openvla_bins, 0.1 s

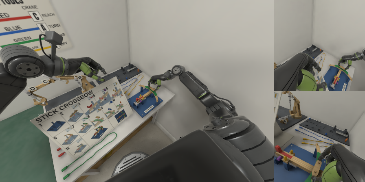R 119 -24 704, -28 80 54, -68 -56 48, 30, tips 15 16 124, 15 76 125, 7 45 63, -10 42 56, -22 42 51. L -153 -70 409, 66 46 59, 7 75 -66, 19, tips 15 -23 124, 15 -71 126, 6 -43 74, -10 -40 66, -21 -39 60. Base. Head -24 49. Camera 626, 0 -66 -75

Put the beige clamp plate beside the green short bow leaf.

128 128 128 128 128 128 38 128 128 128 128 128 128 128 128 128 128 128 128 128 128 128 128 128 128 128 128 128 51 128 128 128 128 128 128 128 128 128 128 128 128 128 128 128 128 128 128 128 128
